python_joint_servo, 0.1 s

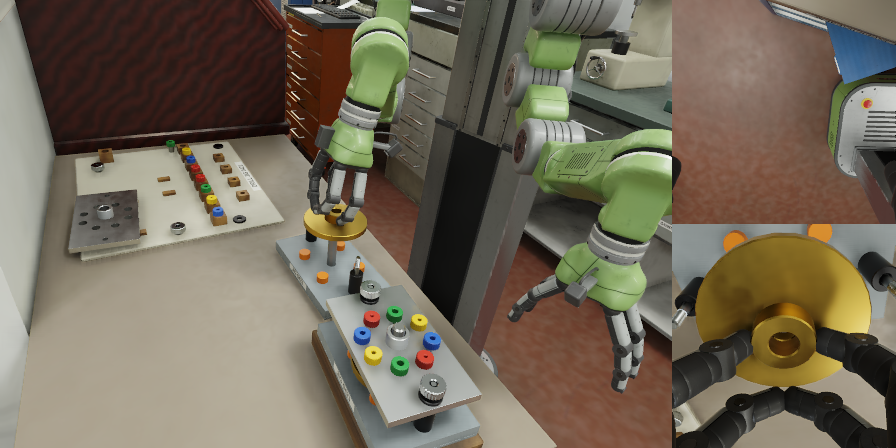R joints -42 11 47 67 97 158 74, 490 94 135, 24 -8 -97, 31 95 0, 31, tips 18 -23 147, 18 24 147, -18 5 141, -18 -6 141. L joints 44 -22 75 62 116 153 161, 358 468 72, 0 0 -100, 0 -100 0, 126, tips 18 74 147, 18 -74 147, -18 -74 147, -18 74 147. Torso joints 753. Base. Camera 914 590 520, -57 -63 -53, -77 64 7
right.servo_j([-0.731, 0.185, 0.829, 1.164, 1.695, 2.751, 1.296])
right.gripper.move(0.031)
right.move_thumb(0.018, -0.023, 0.147)
right.move_index(0.018, 0.024, 0.147)
right.move_middle(-0.018, 0.005, 0.141)
right.move_ring(-0.018, -0.006, 0.141)
left.servo_j([0.772, -0.386, 1.313, 1.075, 2.020, 2.669, 2.819])
left.gripper.move(0.126)
left.move_thumb(0.018, 0.074, 0.147)
left.move_index(0.018, -0.074, 0.147)
left.move_middle(-0.018, -0.074, 0.147)
left.move_ring(-0.018, 0.074, 0.147)
torso.move(0.753)
base.move(0.000, 0.000, 0.000)

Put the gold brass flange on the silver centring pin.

right.servo_j([-0.728, 0.192, 0.812, 1.166, 1.707, 2.747, 1.302])
right.gripper.move(0.016)
right.move_thumb(0.018, -0.002, 0.138)
right.move_index(0.018, -0.007, 0.133)
right.move_middle(-0.018, -0.004, 0.136)
right.move_ring(-0.018, 0.003, 0.136)
left.servo_j([0.773, -0.388, 1.313, 1.077, 2.020, 2.669, 2.818])
